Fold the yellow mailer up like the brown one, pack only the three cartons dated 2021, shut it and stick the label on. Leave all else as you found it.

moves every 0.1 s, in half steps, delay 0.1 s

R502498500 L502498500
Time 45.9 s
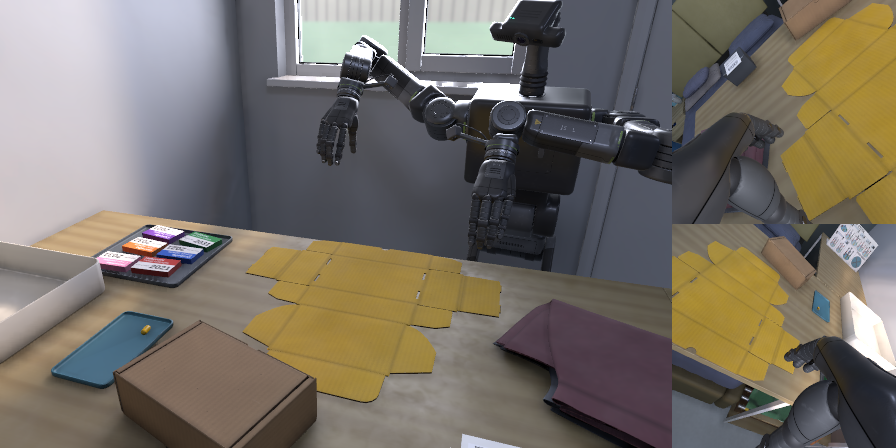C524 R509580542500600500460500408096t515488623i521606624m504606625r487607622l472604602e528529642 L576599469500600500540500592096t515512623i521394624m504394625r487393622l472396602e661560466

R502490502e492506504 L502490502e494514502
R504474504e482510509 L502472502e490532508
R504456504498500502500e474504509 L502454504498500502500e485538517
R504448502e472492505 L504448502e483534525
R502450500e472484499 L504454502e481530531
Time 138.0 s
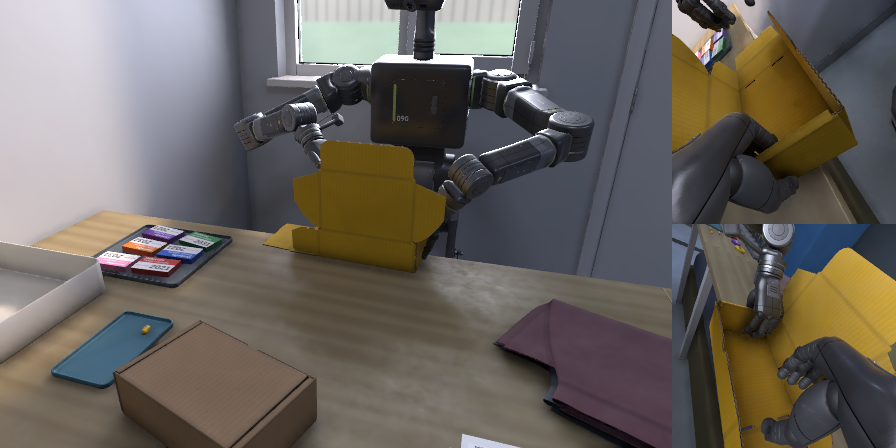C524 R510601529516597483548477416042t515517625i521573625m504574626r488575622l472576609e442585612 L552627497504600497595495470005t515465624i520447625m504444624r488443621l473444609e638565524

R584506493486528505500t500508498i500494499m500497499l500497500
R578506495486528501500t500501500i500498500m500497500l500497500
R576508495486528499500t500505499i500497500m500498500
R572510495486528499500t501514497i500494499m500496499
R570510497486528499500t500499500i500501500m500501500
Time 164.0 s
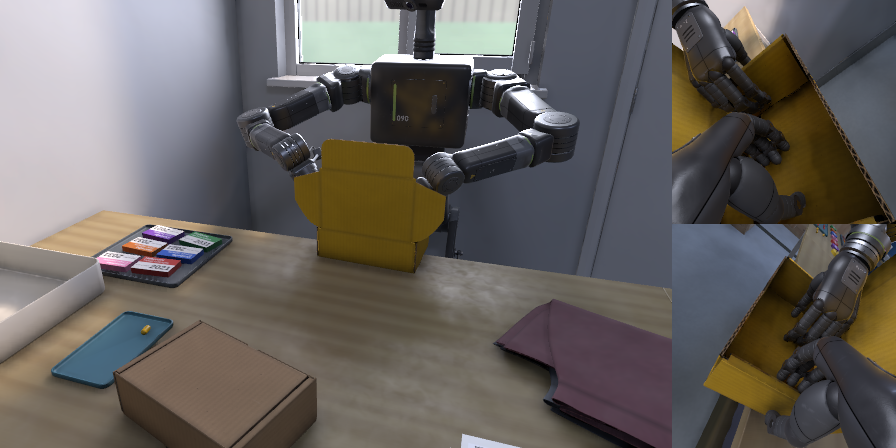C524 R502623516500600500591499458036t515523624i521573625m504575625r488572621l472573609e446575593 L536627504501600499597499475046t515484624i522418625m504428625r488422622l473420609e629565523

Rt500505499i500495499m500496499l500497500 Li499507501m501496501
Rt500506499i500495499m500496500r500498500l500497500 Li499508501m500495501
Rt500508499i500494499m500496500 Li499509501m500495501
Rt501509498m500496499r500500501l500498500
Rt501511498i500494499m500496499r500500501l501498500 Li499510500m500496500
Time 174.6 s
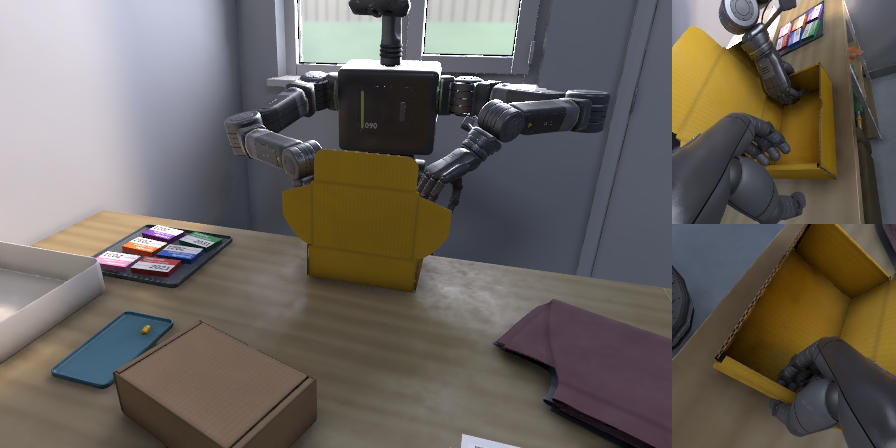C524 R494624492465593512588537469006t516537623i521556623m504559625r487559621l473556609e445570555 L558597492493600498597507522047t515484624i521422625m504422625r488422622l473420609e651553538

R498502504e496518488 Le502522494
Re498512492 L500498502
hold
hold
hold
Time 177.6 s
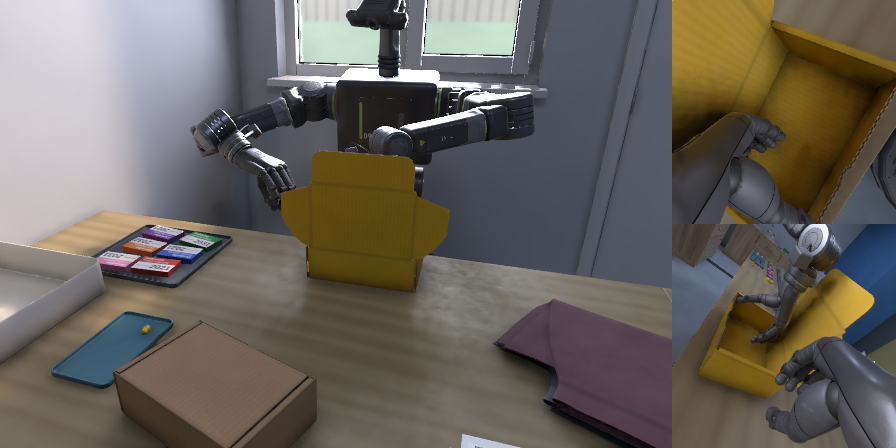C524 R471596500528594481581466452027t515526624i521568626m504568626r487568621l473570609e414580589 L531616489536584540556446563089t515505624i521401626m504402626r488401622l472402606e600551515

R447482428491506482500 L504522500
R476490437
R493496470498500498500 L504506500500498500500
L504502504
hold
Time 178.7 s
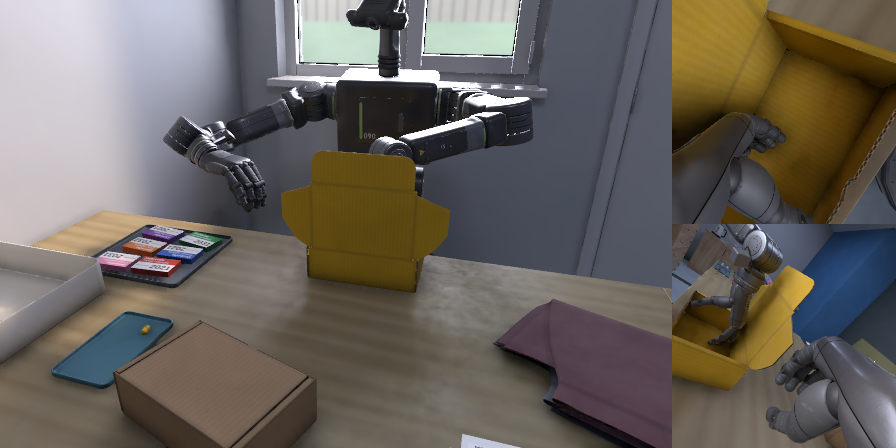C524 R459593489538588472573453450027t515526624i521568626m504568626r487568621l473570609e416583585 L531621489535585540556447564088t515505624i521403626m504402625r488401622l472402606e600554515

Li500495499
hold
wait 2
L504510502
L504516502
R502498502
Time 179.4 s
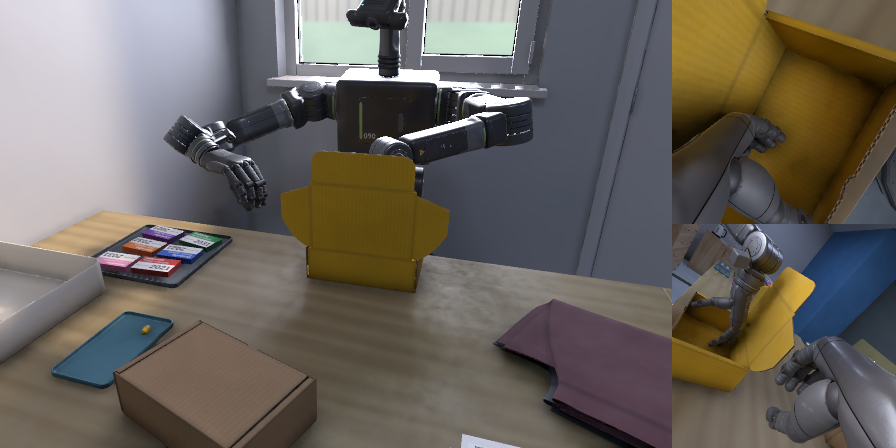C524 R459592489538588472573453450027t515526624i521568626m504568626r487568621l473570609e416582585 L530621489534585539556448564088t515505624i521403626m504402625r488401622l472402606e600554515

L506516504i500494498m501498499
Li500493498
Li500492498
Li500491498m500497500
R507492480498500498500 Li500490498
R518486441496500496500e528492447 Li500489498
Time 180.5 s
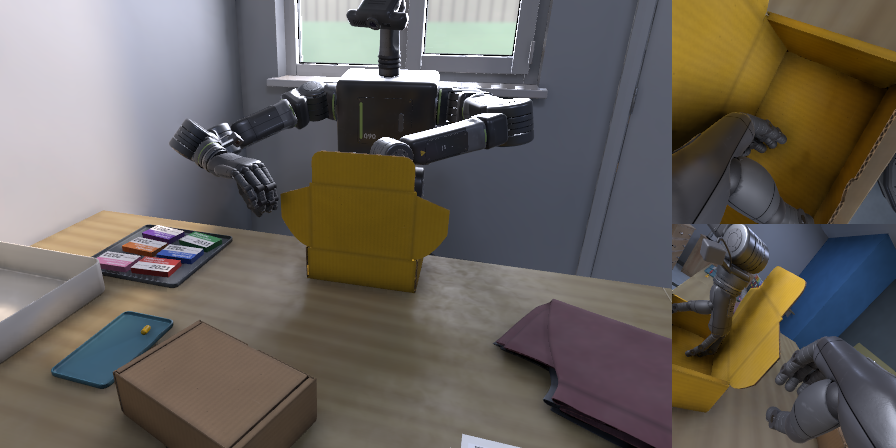C524 R469590477541586471571449451027t515526624i521568626m504568626r487568621l473570609e423582574 L530621488533586538557449564087t515505624i521405626m505402625r488401622l472402606e600554515

R540504546500508500500 Li500486496
R532506561500510500500e462504558 Lm499496501
R540504562500508500500i501500500e466498553 Li500485496
R554504552500508500500e477496537 L506514506504500496500
R566500543500506500500e487496523 Li501484496
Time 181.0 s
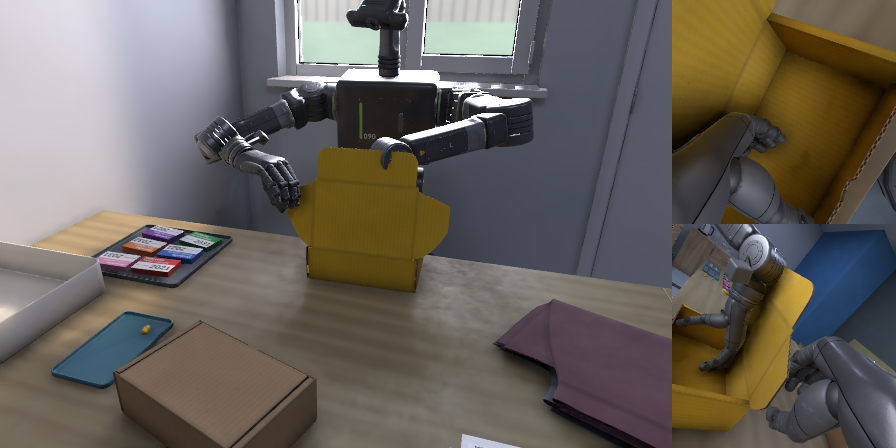C524 R479592487539586468568450447026t515526624i520567626m504568626r487568621l473570609e418583583 L530621488534586538557449564087t515505624i520404626m504402625r488401622l472402606e600555515

R571500535500506500500i501501500e494494508
R575502527500506500500e500494496 Lm499496500
R577504513500508500500i501502500 Li502488496
R576504497500510500500i500501500m500502500
R567502481500510500500 Li502492497
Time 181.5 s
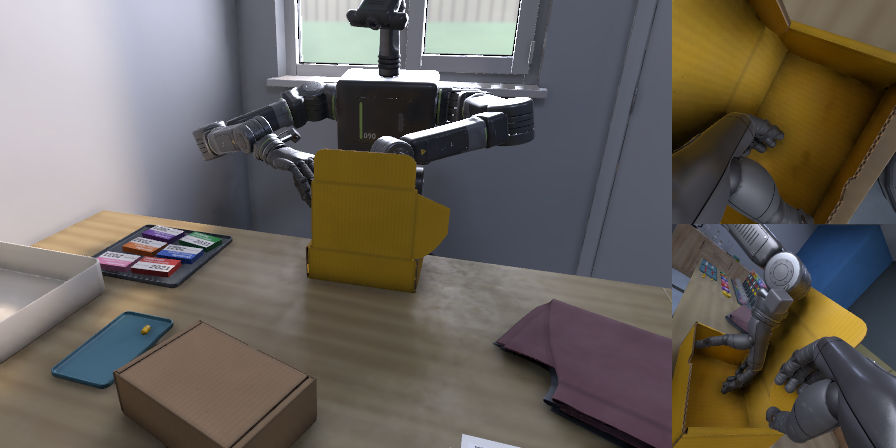C524 R495593495537586465565449443025t515526624i521567625m504566625r487568621l473570609e417582584 L530620488533587538557450565092t515505624i520397625m503400626r488401622l472402606e600554515

R553502468502512502500 Li502493497m500499499
R538504460504510504500r500501501 Li502495498
R530504461504508506500 L506518506i502496498
R527508463506506506500 Li501497499m501501500
R525508465506506506500 Li501497499m501502500
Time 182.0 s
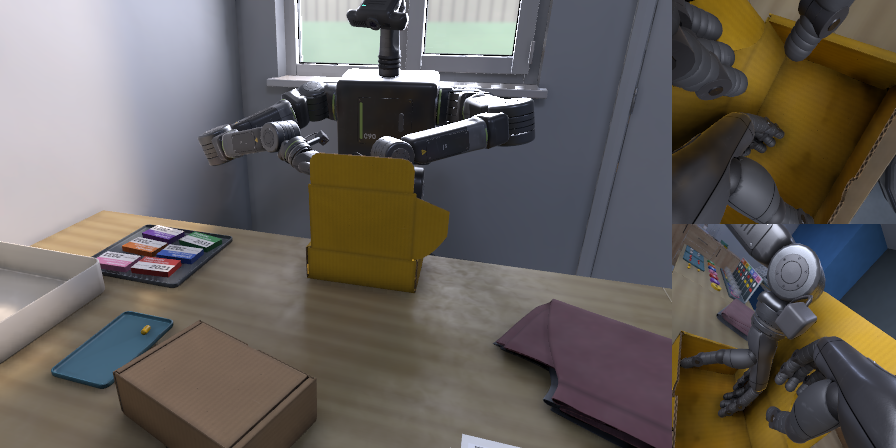C524 R507594488532588464560452436026t515526624i521568625m504568625r487567621l473570609e424583573 L530621488533587538557450565092t515505624i521397624m503399625r488401622l472402606e601554515

R509504486 Li501498499
R481496525500496500500l499501500 Li501498500
R458488560498492498500 Li500499500
R451486576498492498500 Li500499501
R465488583502500502500 Li500500501
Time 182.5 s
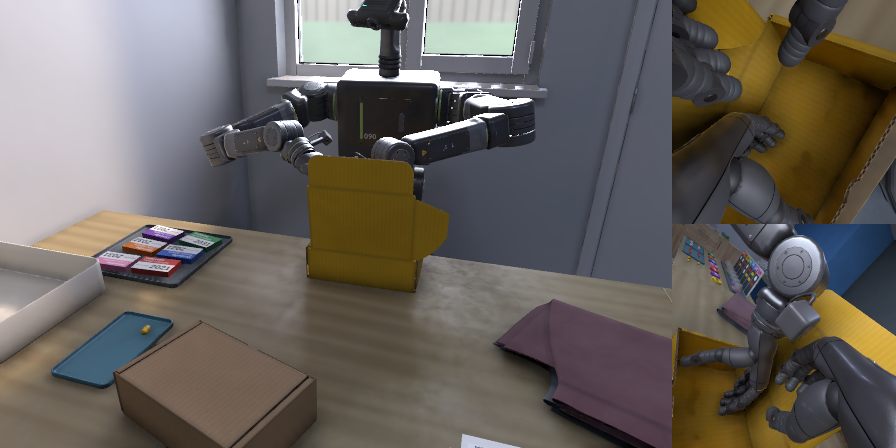C524 R506594488531589466561454435027t515526624i521568625m504568625r487568622l473570609e423582574 L530621488532587538558450565091t515505624i522398624m504401625r488401622l472402606e601554515

R485488589510510510500e464474547
R485490585517520513500e473468535 Li500501500
R465492569519528513500e472466539
R440494556516532511500 Li500502500
R428494549516532511500
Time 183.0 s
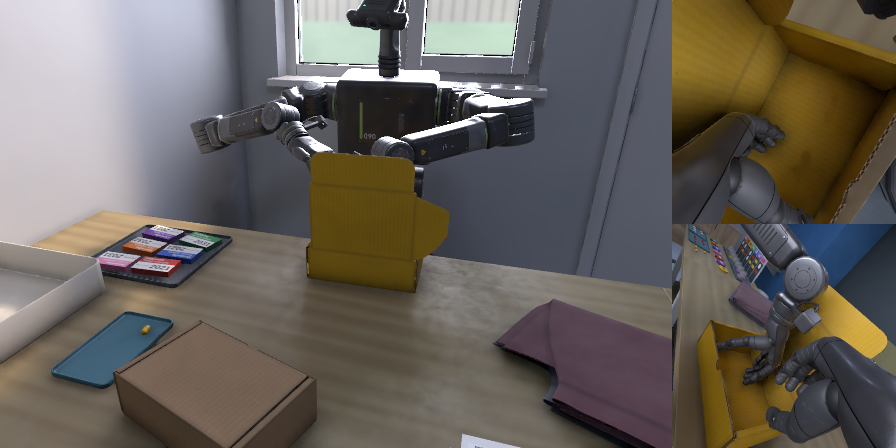C524 R498592508521593471556464426027t515526624i521568625m504568625r487568622l472570609e414577586 L530621488532587538557450565091t515505624i521398625m504401625r488401622l472402606e600554515

R439494536512524510500 Li500503501
R471496519508512504500
R494498506 Li501504501
hold
R502498500500500502500 Li501505501
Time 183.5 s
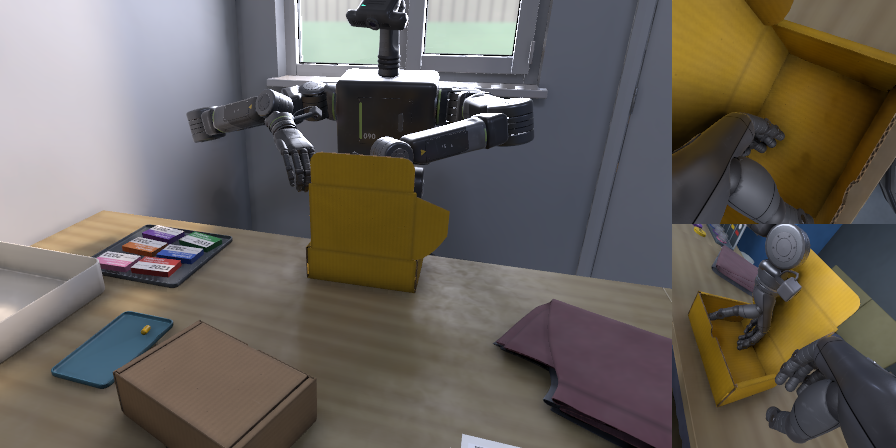C524 R486592516512596476544473414027t515526624i521568625m504568625r487568622l472570609e410572595 L530621488532587537557450565090t515505624i521399625m504401625r488401622l472402606e600554515

hold
hold
R504494508514504505500t500497500i500503500m500503500r500503500l500503500 L511480516t500497500i500506501m500503500r500501500l500503501e492484500
R507490514528510509500t500491500i500508500m500509500r500509500l500509500 L513446520t500491500i500511500m500509500r500507500l500507503e500464504
R509484518535512513500t500486500i500514500m500514500r500514500l500514500 L509412516t500488500i500512500m500513500r500511500l500511503e500448506
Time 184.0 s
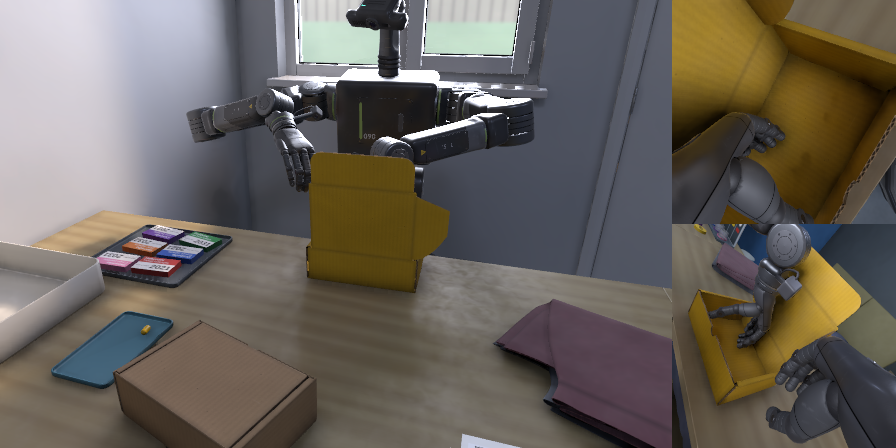C524 R486592516510597479544476413027t515526624i521568625m504568625r487568622l472570609e410572593 L530620489534586538557449565088t515504624i521402625m504401625r488401622l473403606e601554515

R507486520537514513500t500483500i500517500m500517500r500516500l500517500 L507406514502500498500t500488500i500510500m500512501r500511500l500513502
R505486520537512515500t500482500i500518500m500517500r500518500l501513499 L511410514498502502500t500489500i500512500m500512500r500511500l500512500
R503488520537512515500t500481500i500517500m500518500r500517499l500515496 L520422509492502508500t500489500i500512500m500512500r500511500l500511500
R505488518537512515500i500512500m500512500r500513499 L534446505485504517500t500490500i500511500m500512500r500511500l499511500
R507488518539514513500l499507497 L544472500479506521500t500490500i500512500m500512500r500512500l499505500
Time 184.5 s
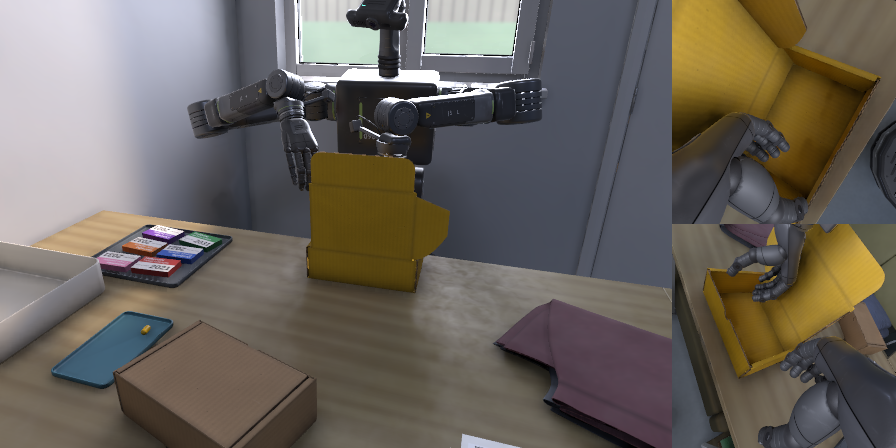C524 R486589522499600509535509407075t515502625i521592626m504592625r487592622l473591608e416565580 L533600491533587537558450565052t515487625i521421626m504420625r488417622l473422609e605543517

R509488518539514513500l499504498 L548490498477506525500t500491500i500505500m500505500r500511500l500504500
R513490516539514515500 L548496496477506525500t500492500i500506500m500505500r500506499l500502500
R524492511535512515500e544460448 L548498496477506525500t500493498i500505499m500503499r500504499
R542496502530510511500e550450448 L546498496475508525500t500499500i500502500m500502500l500502500
R564500490518506507500e550448452 L546498498475508525500t500495499i500503499m500501499
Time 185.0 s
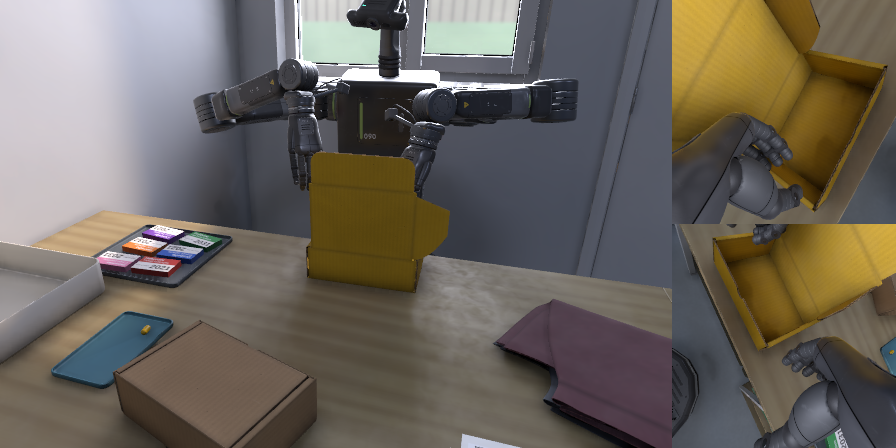C524 R489586527491591540521541412089t515495624i521599626m504598625r487599621l473596606e424558568 L543596490516597518569476569028t515474624i521432625m504431625r488431621l472429609e627544523

R577506479e558464450 L546500498477506525500t501486497i500507498m500503499
R585508473e564482447 L546500496477508525500t500499500i500501500m500501500
R585510471e566494449 L548500494477510525500t500504501i500497501m500500501
R585510471500500498500e570498451 L548500492479514523500
R579510463e572500455 L548498488483518523500
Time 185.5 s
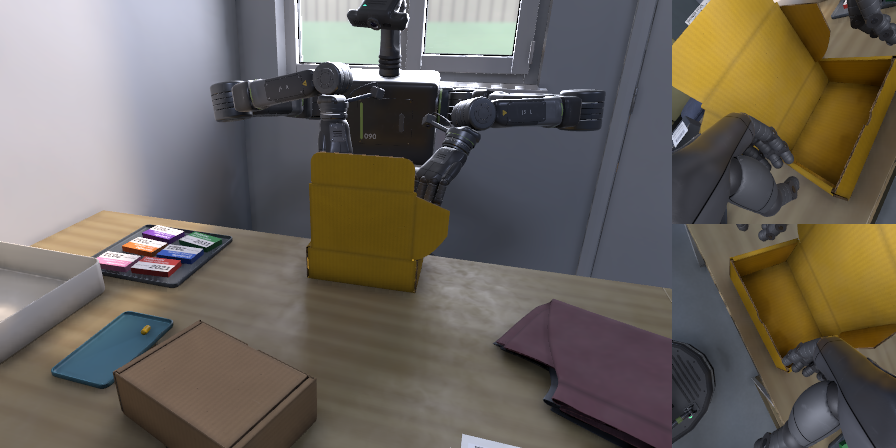C524 R507588522489587548518550415089t515495624i521599626m504598625r487599621l473596606e439550555 L553597488495600497575505565020t515469623i521436625m504433625r488432621l473430609e647551534

R550518438e563506464 L547498484485522519500
R517528411 L547496478489526516500
R488540400 L541496476492530512500
R476548405 L537496473494534512500
R477568433 L537496473496534510500
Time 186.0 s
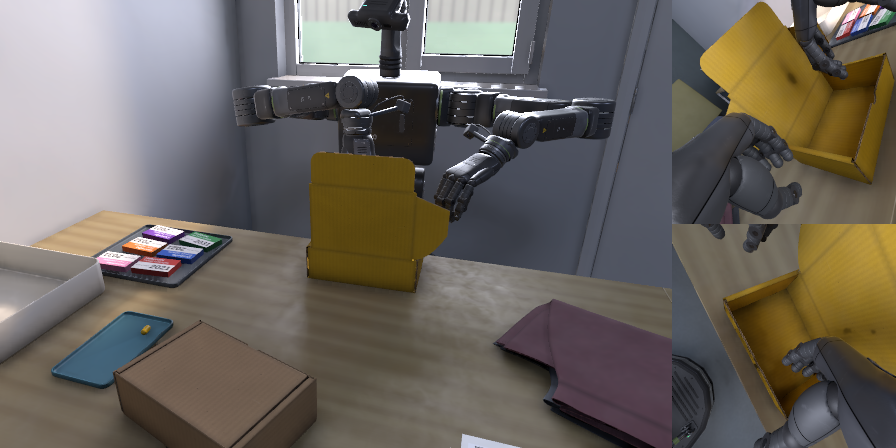C524 R517593504490587549518550415089t515495624i521599626m504598625r487599621l473596606e454552547 L565596483478597489584525548026t515473624i521433625m504433625r488432621l473430609e658558544

R484584459 L537494473496534510500e498514498
R491590480 L537494473494534508500
R494580488 L535492469494534510500
R494564494 L530494455494534512500
R496542498 L524492437497530514500
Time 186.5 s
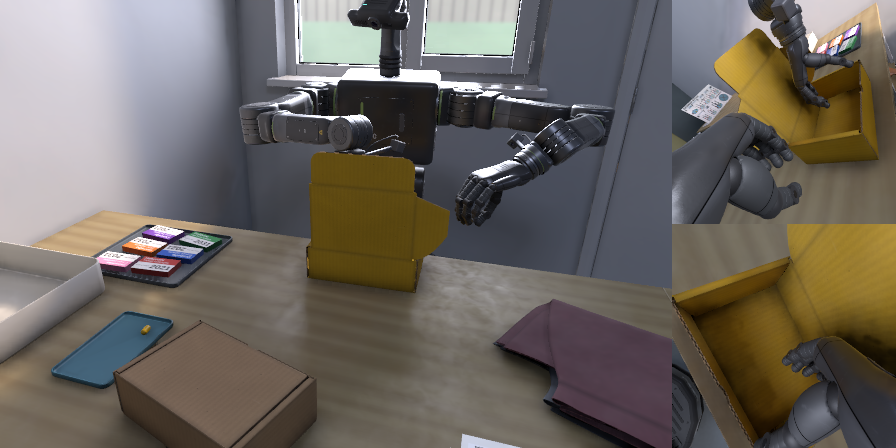C524 R514612493490587549518550415089t515495624i521599626m504598625r487599621l473596606e457562545 L574595475467594493592533522026t515473624i521433625m504433625r488432621l473430609e657562543

R496530500 L507490420497520514500
R498526502e500508500 L495488416496510512500
R498516504 L490490442
R498504504
hold
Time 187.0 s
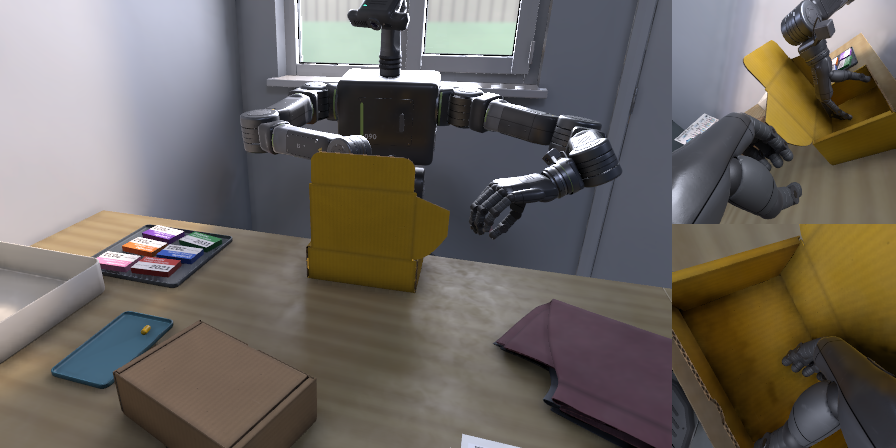C524 R514621492490587548518549415088t515495624i521598626m504598625r487599621l473596606e457566545 L575594458456590497590544507026t515473624i521433625m504433625r488432621l473430609e643566530

L502498504500498500500
Ri499501499
R498504502
R498508502i499502499
R498512504
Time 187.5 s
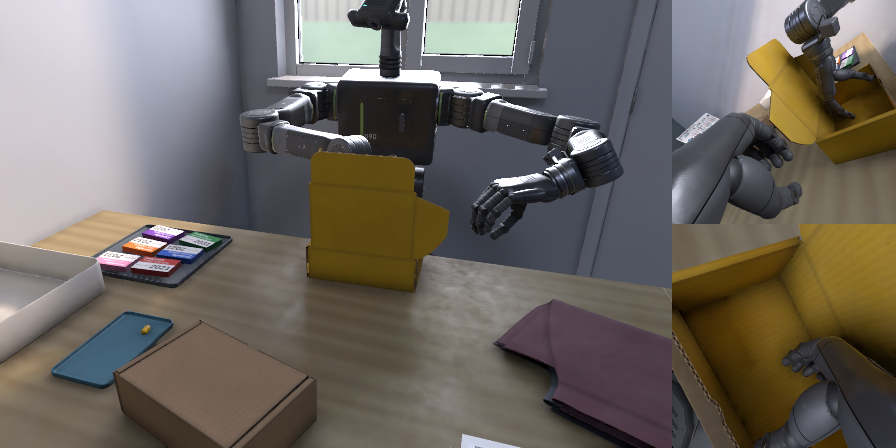C524 R514621493490587548518549415088t515495624i521597625m504598625r487599621l473596606e456566545 L576594457456590496590544508026t515473624i521433625m504433625r488432621l473430609e643566530

R498516504
R498518506i500504500m501503500
R498518506i500505500
Ri500507499m501505500
Ri501508499
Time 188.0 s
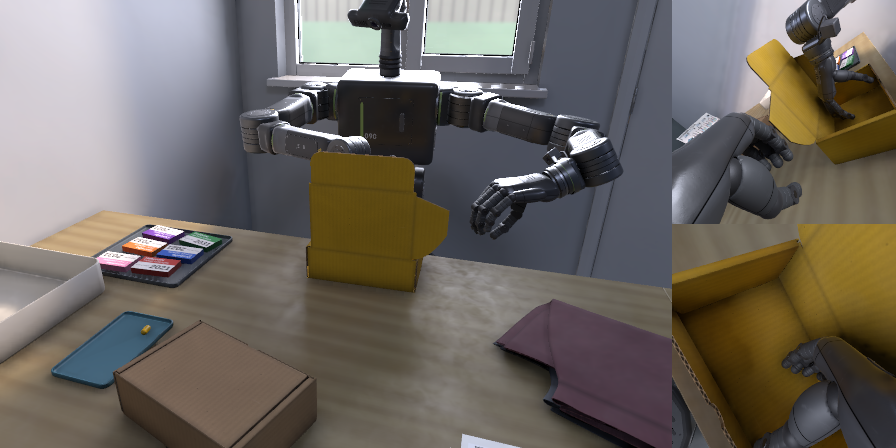C524 R514621492491588546518547414086t515495624i520594626m504596625r487599621l473596606e456566545 L576593458457590496590544508026t515473624i521433625m504433625r488432621l473430609e643566530

Ri501510498m500505500
Rm500506500 L494496496
Ri501511497 L467490469498500504500e461492474
Ri501512497m500506500 L440482448498500506500e426496455
Ri501513497m500506500 L421486465e437504464
Ri501513497m500507500 L426494503500500502500
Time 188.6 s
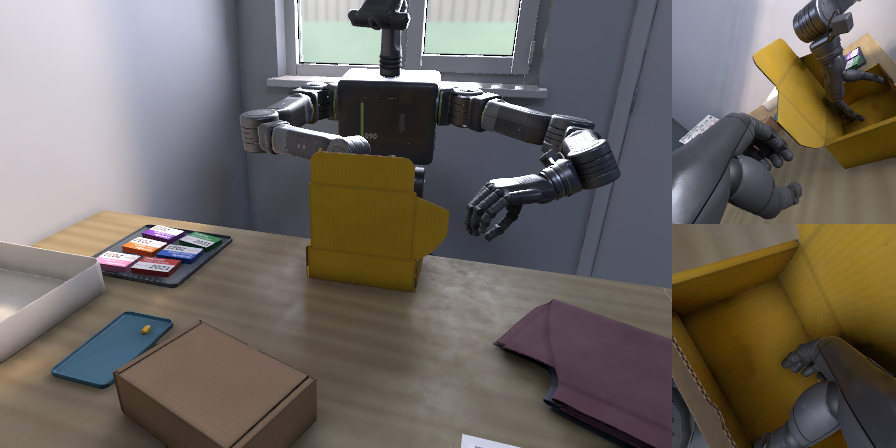C524 R514621492491589546518547413086t515495624i520594626m504597625r487599621l473597606e456566545 L568591451454589496588546507026t515473624i521433625m504433625r488432621l473430609e632566524

Ri501514496 L447500536500498502500
Ri501515496 L468500553498494502500
Ri502516495 L485504567500492500500
Rm499508500 L491506576500492500500
Ri502517495 L485506579500492500500
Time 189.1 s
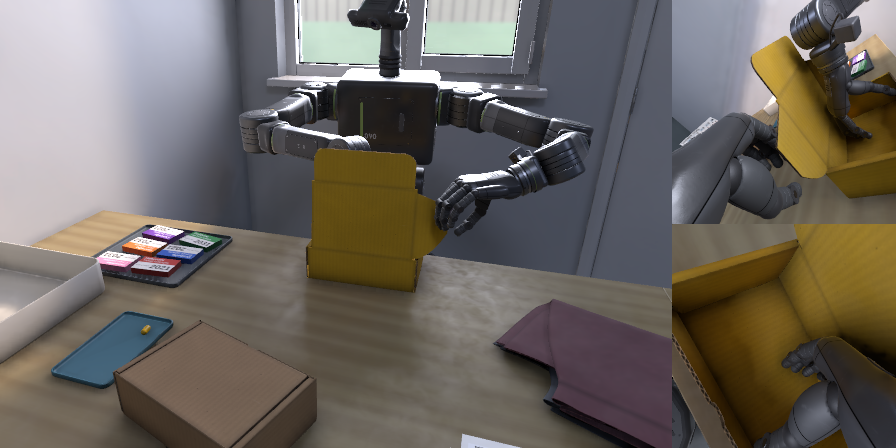C524 R514621492491588546518547413087t515495624i520595626m504597625r487599621l473597606e456566545 L558592460454588494588547510026t515473624i521433625m504433625r488432621l473430609e639568528

L473504577500492500500
Ri502515496 L459502576500492500500e535490529
Rm499508499 L449502570500492500500i501497500e523486519
Ri502513496 L436502561500492500500e506482504
L430504545500492500500e490480488
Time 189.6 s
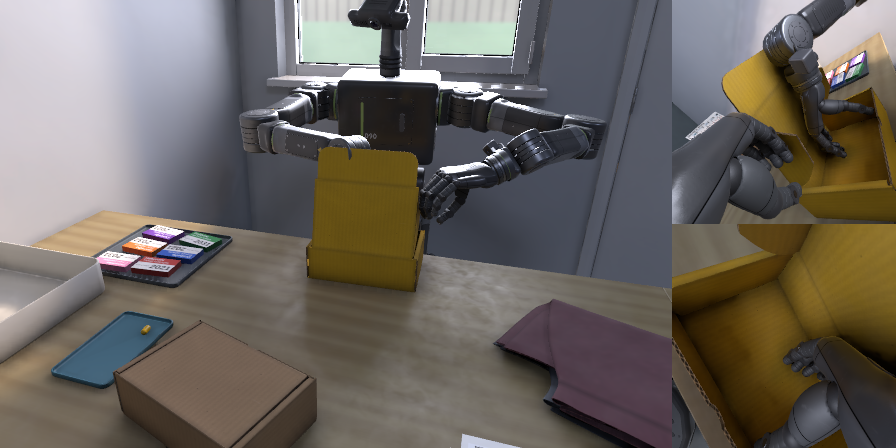C524 R514621492491589545518546413092t515495624i521602625m504600625r487599621l472597606e456566545 L551593479454588490587547518025t515473624i521433625m504434625r488432621l473430609e651566537

Ri502508497m500505500 L427504519500490498500i500500501m500498500
Ri501505498 L432502495502488498500i500501500
Ri501503499m500503500 L439504480502488494500
Ri500502500m500503500 L451508478502490492500r499498501
Ri500501500m501503500 L457508478502494492500
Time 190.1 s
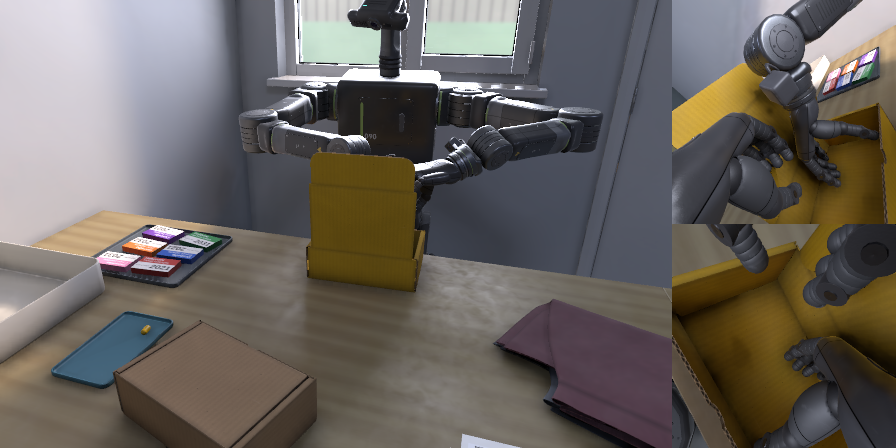C524 R514621492491589545519545413094t515495624i522606623m503601625r487599621l472597606e456566545 L536595481457589487586545525026t515473624i521433625m504433625r488433621l473430609e644561531

Ri500500501 L465506481502496494500
Ri500499501m501502500 L504500500502500496500
Ri499498501 L545494522500506500500l499498500e541502528
Ri499498500 L574488537498508502500r501500500
Rm500501500 L576486545
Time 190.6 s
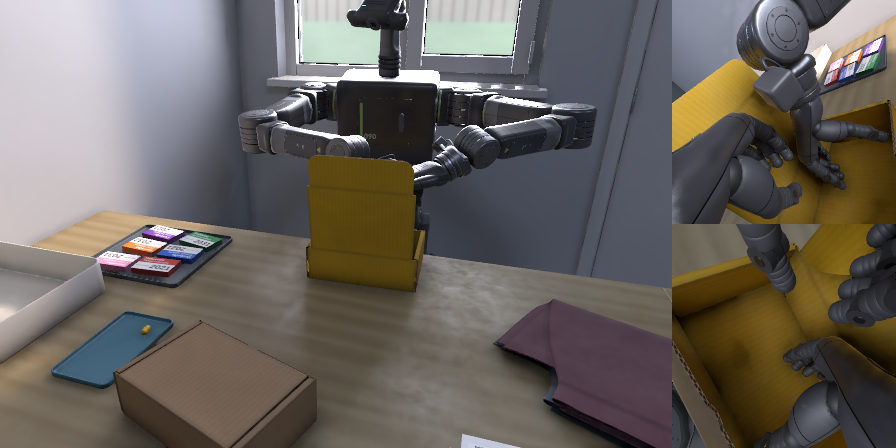C524 R514621492492589544519545413092t515495624i522603625m504600625r487599621l472598606e456566545 L534596480461591487587541527026t515473624i521433625m504432625r487432622l473431609e642559529

Ri499496500 L564488560504494492500
Ri499495500 L553490570507484482500l500501500
Ri499495500m500501500 L556490556509476478500
Ri499494501 L571492531509470480500
Ri499493502 L584494511509468484500
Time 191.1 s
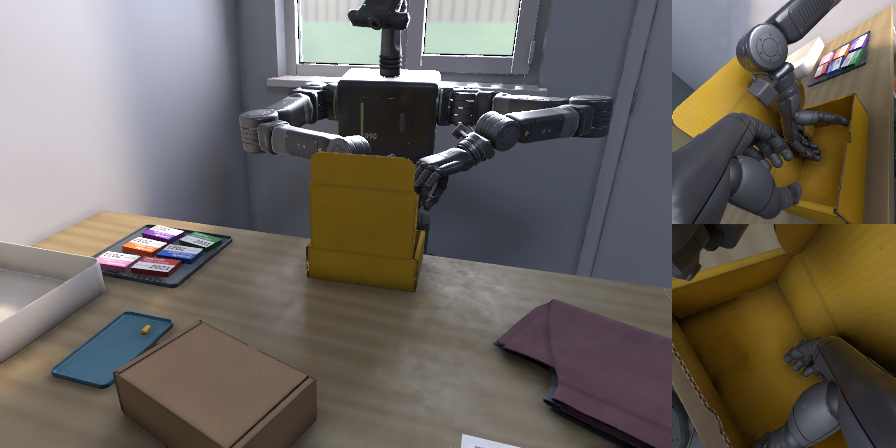C524 R515621491492589544519545413092t515495624i522603624m504600625r487599621l472598606e456566545 L551593493469594487588533534026t515473624i521433625m504432625r488432622l472430609e656555542

Ri499492502m500501501 L582496505507470486500
L554496502506480490500
Ri499491503m500501501
Rm500500501
Ri500501500
